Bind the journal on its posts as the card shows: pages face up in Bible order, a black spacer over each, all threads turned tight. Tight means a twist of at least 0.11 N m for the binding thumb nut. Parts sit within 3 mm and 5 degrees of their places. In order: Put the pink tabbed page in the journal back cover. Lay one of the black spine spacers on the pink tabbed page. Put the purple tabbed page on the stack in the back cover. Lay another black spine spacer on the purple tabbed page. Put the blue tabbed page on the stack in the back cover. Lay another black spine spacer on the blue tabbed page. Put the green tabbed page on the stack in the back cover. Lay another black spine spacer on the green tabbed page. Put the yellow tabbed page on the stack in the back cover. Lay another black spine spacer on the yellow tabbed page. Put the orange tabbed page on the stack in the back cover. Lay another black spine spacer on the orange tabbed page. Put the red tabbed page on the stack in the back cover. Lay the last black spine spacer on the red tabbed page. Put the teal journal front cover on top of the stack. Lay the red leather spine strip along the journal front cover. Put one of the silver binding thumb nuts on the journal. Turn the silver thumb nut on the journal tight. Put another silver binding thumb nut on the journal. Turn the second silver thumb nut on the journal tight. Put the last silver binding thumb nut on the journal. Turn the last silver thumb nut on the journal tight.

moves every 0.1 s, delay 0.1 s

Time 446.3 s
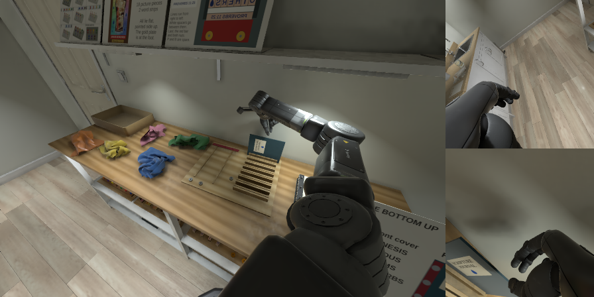C538 R560605417531594486541500591014t515532624i524561625m506561625r490540566l479539560e583564338 L381570216500600500596500471096t515512623i521394624m504394625r487393622l472396602e397554137 E457539

R499515500
R498520500
R498521500
R499518500
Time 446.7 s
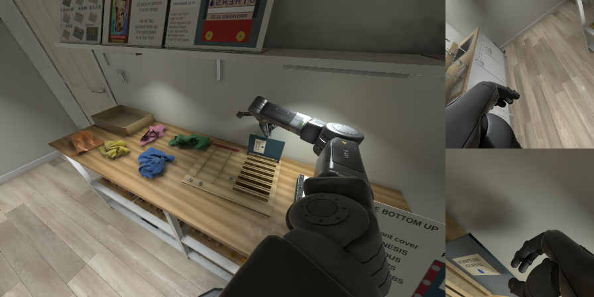C538 R560612417531594486541500591014t515532624i524561625m506561625r490540566l479539560e583565338 L381570216500600500596500471096t515512623i521394624m504394625r487393622l472396602e397554137 E457539

R500513500
R499508500e499499501
R499504499e499496502
Re500497501
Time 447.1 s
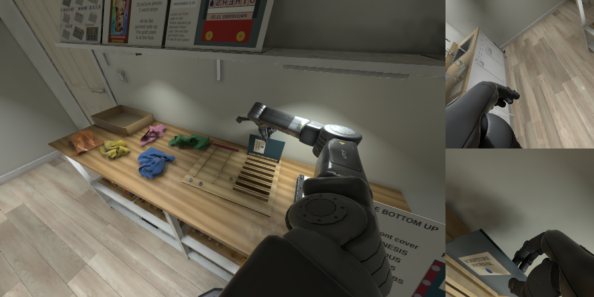C538 R560618417531594486541500591014t515532624i524561625m506561625r490540566l479539560e583566338 L381570216500600500596500471096t515512623i521394624m504394625r487393622l472396602e397554137 E457539

hold
hold
hold
Rt500505500i500496500m500495500
hold
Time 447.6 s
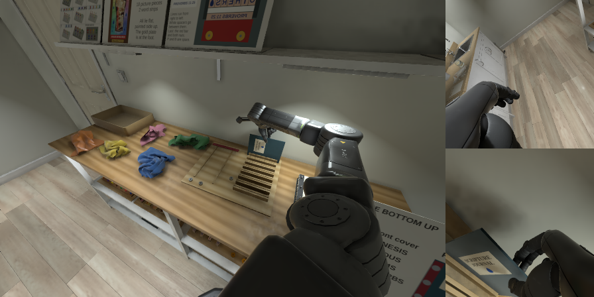C538 R560617417531594486541500591013t515533624i524561625m506561625r490540566l479539560e583565338 L381570216500600500596500471096t515512623i521394624m504394625r487393622l472396602e397554137 E457539

R499499500i500496500m500495500
Rt500504500i500496500m500495500
Rt500504500i500496500m500495500
Rt500504500i500496500m500495500
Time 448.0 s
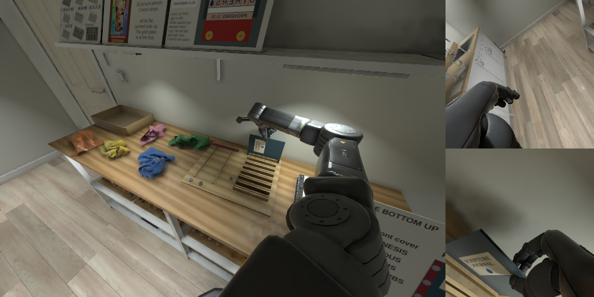C538 R560617417531594486541500591003t515538624i524556625m506555625r490540566l479539560e583565338 L381570216500600500596500471096t515512623i521394624m504394625r487393622l472396602e397554137 E457539

Rt500499500i500495500m500500499
Rt501506498i499498499m500497498
Rt502517494i498495497m499493496r500500497l500500498
Rt503526489i497491496m499489495
